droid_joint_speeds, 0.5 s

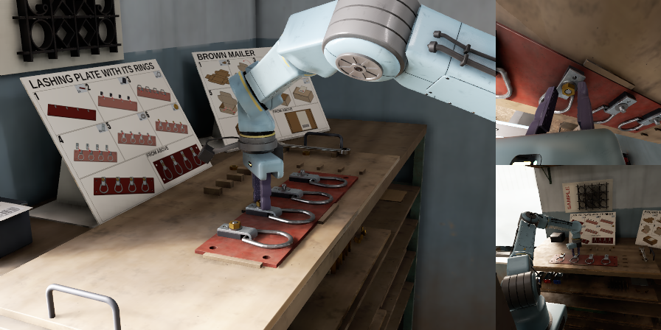R joints -27 64 -63 85 36 80 71, 644 -56 867, -1 -1 -100, 66 -75 0, 32. Torso joints 493. Base. Camera 256 816 1187, 41 -87 -26, -91 -42 -2

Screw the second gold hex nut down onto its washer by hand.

[0.19, -0.27, 0.57, -0.01, -0.36, -0.41, -1.61, 0.55, 0.000, 0.000, 0.000, 0.000]
